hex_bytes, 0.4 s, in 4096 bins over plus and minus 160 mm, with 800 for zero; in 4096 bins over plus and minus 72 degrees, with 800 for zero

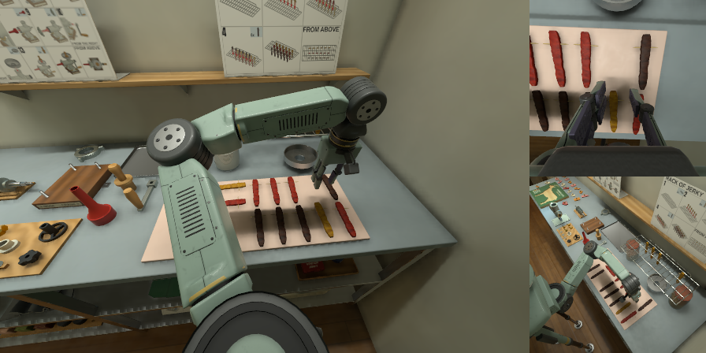R 180 370 385, -2 99 13, 99 1 14, 39. Base. Head -6 43. Camera 476, 0 68 73, 100 0 0

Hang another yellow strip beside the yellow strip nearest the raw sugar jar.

767797A3E7FE7637FFADC800800800800800
